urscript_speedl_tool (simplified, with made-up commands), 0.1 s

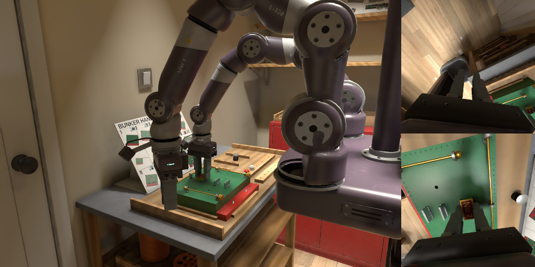R -2 400 993, 0 100 0, -84 0 54, 27. L -81 314 617, 0 100 0, -29 0 96, 22. Base. Camera 494, -1 24 97, 100 3 0

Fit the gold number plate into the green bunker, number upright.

right: speedl(in_tool([-0.001, -0.001, 0.020, 0.00, 0.00, 0.00]), a=5)
right: rq_move(255)
left: speedl(in_tool([0.000, 0.000, 0.000, 0.00, 0.00, 0.00]), a=5)
left: rq_move(196)
set_base([0.000, 0.000, 0.00])
